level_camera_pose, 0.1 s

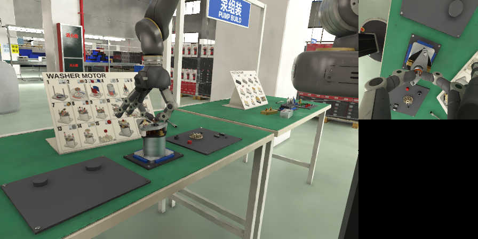R -72 198 782, 5 100 -2, -90 6 42, 11, tips 0 -18 158, 30 124 157, 0 16 161, -30 124 157. Base. Camera 328, 1 24 97, 100 -5 0
R482550445505600498410506542011t500500500i500500500m500500500r500500500 B500500500

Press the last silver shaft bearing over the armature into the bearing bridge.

R482551445505600498410506542011
